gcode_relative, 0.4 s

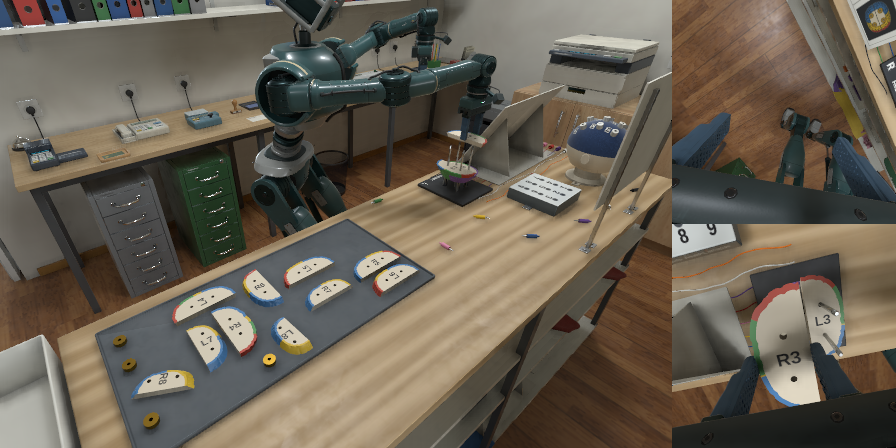R 573 38 188, 0 0 -100, -55 -84 0, 56. L 368 331 284, 0 0 -100, 19 -98 0, 110. Base. Camera 531 -1229 642, -26 79 -56, 95 31 -2

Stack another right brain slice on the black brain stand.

T1 G91 G1 X-2.4 Y-8.9 Z-4.4 A0.0 B0.0 C-0.2 S46.2
M100 (base) 0.2 0.2 0.0
